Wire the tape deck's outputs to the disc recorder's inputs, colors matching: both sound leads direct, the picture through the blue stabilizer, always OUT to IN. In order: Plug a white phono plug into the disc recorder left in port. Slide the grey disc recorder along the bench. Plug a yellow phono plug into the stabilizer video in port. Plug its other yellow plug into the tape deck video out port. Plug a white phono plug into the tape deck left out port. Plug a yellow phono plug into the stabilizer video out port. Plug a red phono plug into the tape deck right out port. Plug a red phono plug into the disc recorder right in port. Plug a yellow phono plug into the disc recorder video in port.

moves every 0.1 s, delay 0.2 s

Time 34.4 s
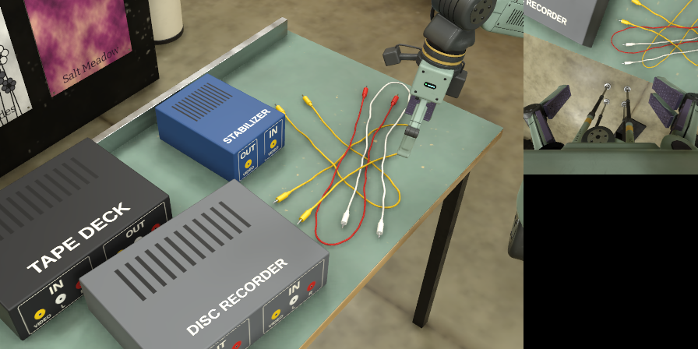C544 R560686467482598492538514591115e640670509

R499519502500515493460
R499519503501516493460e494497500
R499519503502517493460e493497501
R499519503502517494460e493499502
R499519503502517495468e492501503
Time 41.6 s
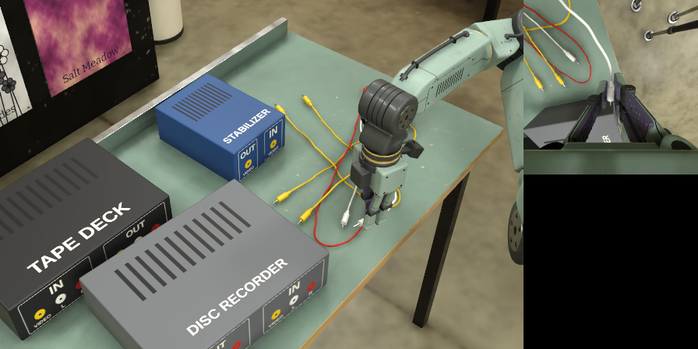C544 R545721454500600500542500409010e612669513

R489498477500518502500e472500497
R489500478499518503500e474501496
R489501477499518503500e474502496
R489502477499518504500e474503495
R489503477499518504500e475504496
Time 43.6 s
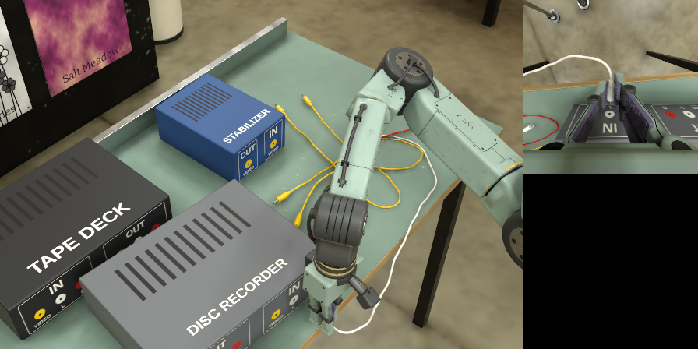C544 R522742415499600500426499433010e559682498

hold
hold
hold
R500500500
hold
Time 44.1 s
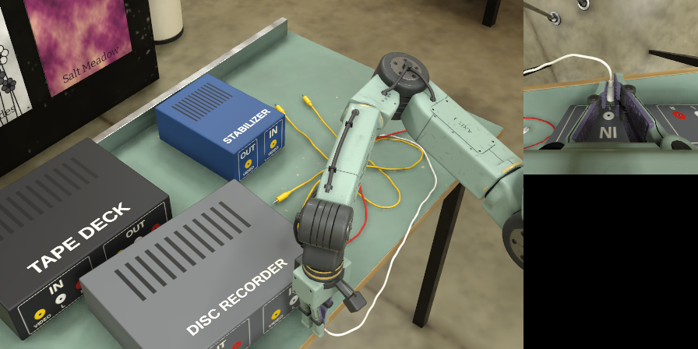C544 R521745417500600500425500434010e559683498

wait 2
R498500505
R495500511500499500500
R493500512
R492500510
R492500508
R493500507
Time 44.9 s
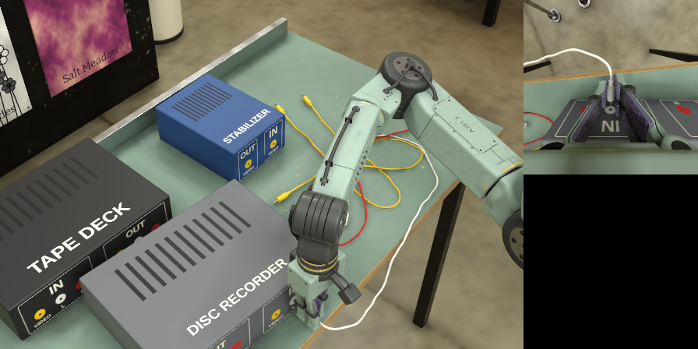C544 R518745421500600500426500433010e561684501

R494500507
R493500508
R493500508
R492500508
hold
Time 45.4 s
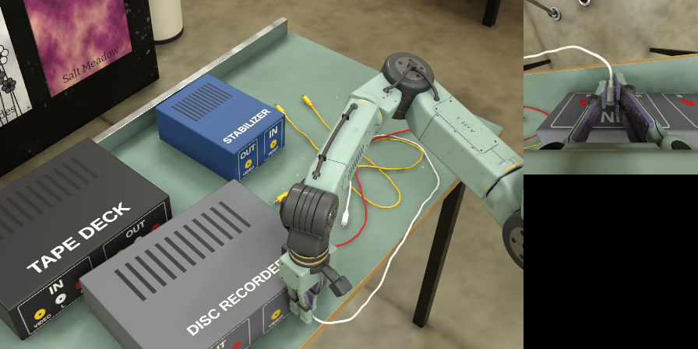C544 R516745423501600499426500432010e562686502

hold
hold
R498500501
R501500499
hold
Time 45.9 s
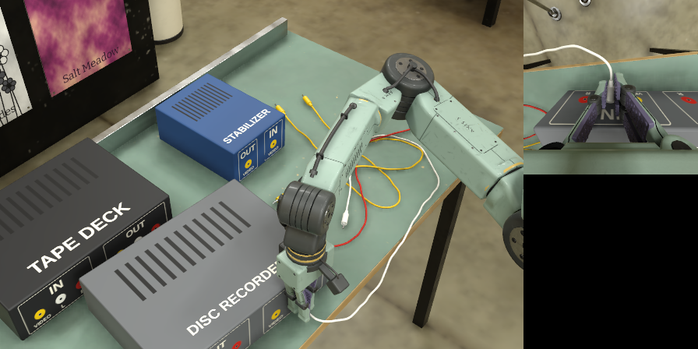C544 R515745424501600499426500433010e562686502

R501500499
hold
hold
R501499499500500500516
hold
hold
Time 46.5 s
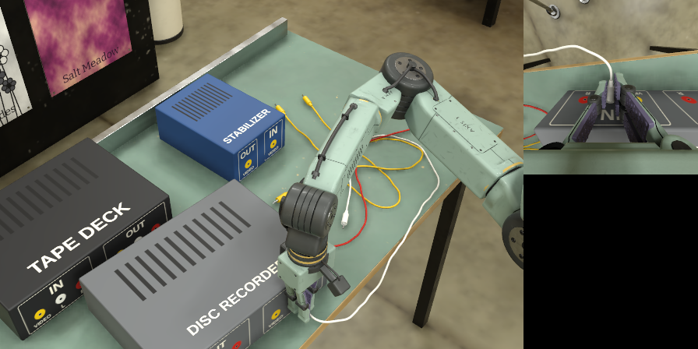C544 R515745424500600500426500433010e562685502

hold
hold
hold
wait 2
R502491499
R502481496500499500500e502488498
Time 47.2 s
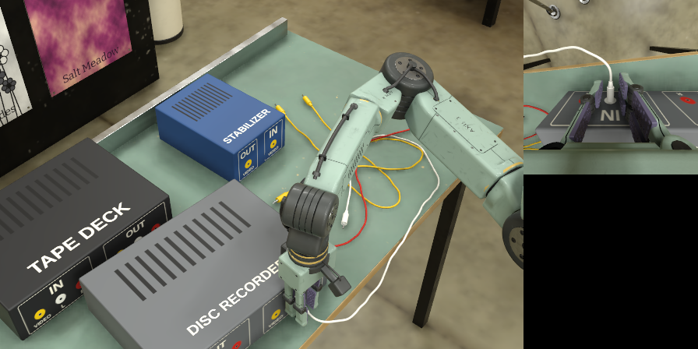C544 R515745424500600500426500433026e561685501

R501472492499496504500e503483496
R498468488499492508500
R496469487500489510500
R492474487500488511500
R485478493500487512500
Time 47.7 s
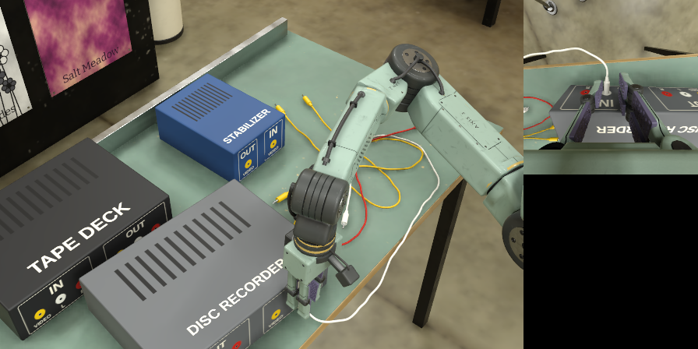C544 R515732420492600499432494427026e562678500

R479482500501487513500
R475486506502487513500
R474491509503487513500
R473493512505487513500e508503507
R474495514506488512500e509501507
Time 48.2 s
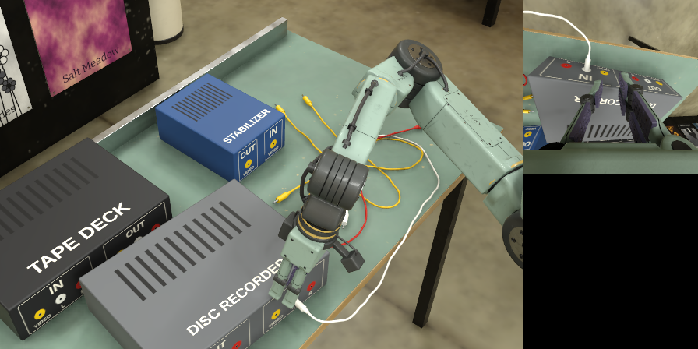C544 R505722419470595497455483413026e564679501

R473496516507488511500
R471497518508487509500
R470498519509486506500
R469499520510485503500e499502500
R468499520511485501500e497499498
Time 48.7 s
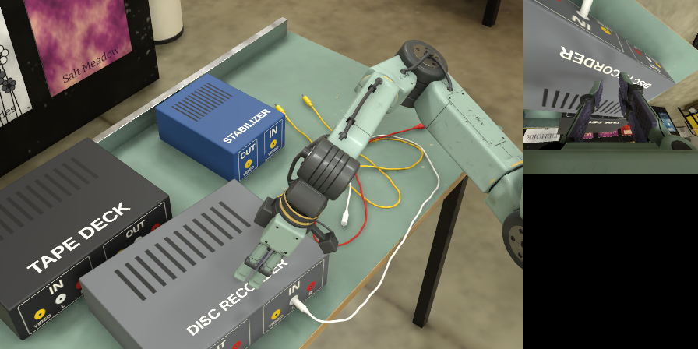C544 R490719428453588499480488403026e567681504

R467499521511485501500e494500496
R469499520511485501500e495501497
R468499521510485501500e494501496
R468498521507484500500
R468499521504483498500
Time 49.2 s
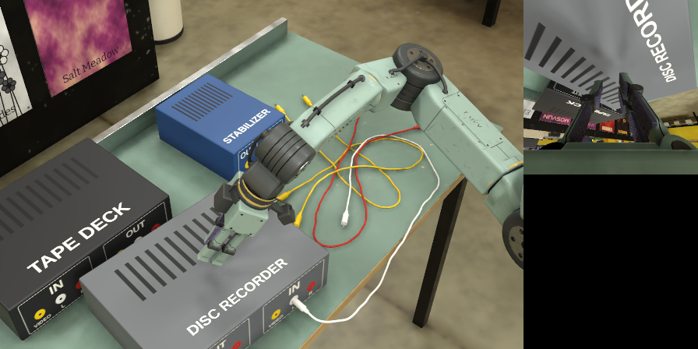C544 R473719439452587503509508401026e564681502

R469500521502483497500
R470499520500483497500
R471499520498482497500e487511493
R472499521497482497500e485509490
R473499522496483497500
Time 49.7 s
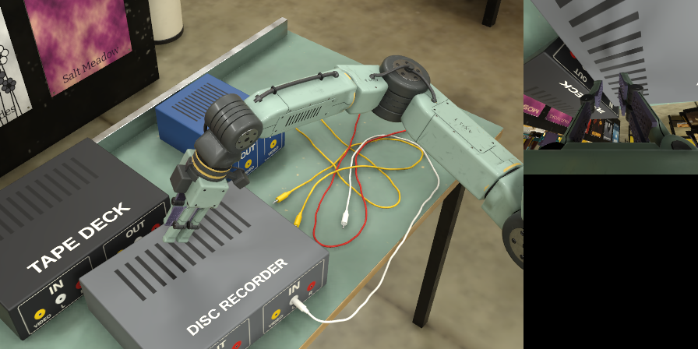C544 R456718450457590492540511409026e557688499

R477499522496484498500
R489500524496486499500
R501501524496490499500
R506500518498495500500
R506501511
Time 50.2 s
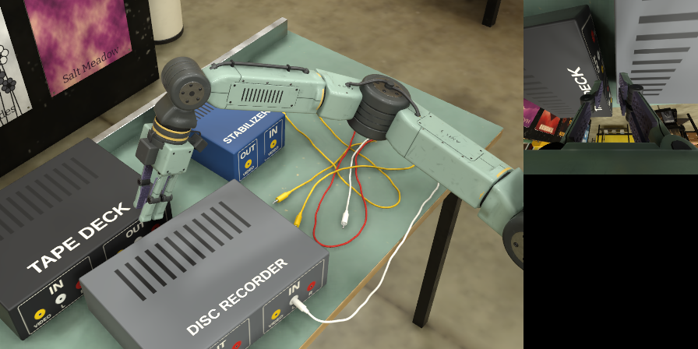C544 R446718463467590473565501424026e551693494

hold
hold
R500500500
hold
hold
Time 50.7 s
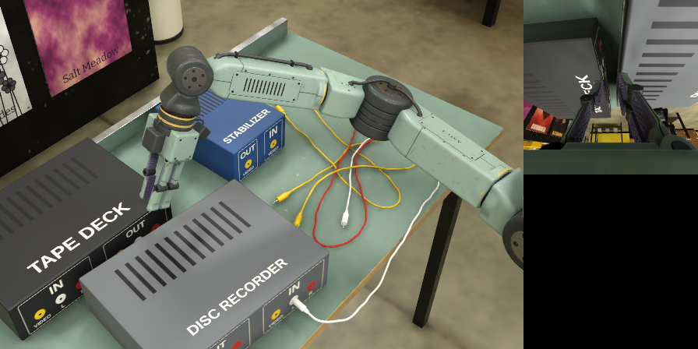C544 R448718467468590471567500426026e552693496

hold
hold
R500500500500500500474
hold
hold
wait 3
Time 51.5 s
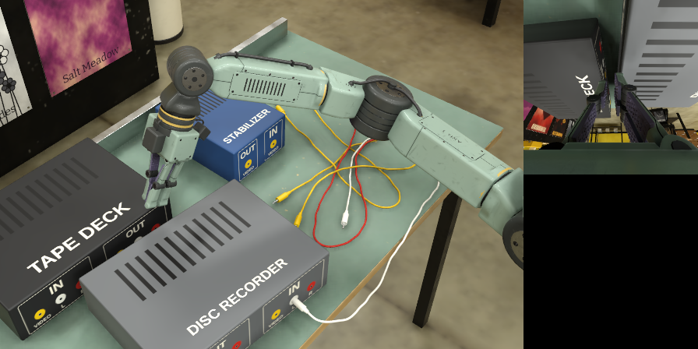C544 R448718467468590471567500426004e552693496

R499504498
R496511496e498503499
R493518494e497506498
R492522493e495509497
R492524492e495512497
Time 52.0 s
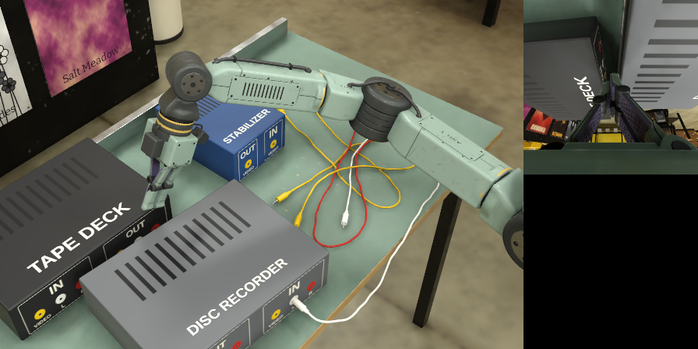C544 R447723465468590471567500426000e552695496

R492524492e496513497
R494520492e495510497
R498513493e500505500
R503506493e503503503
R505501493
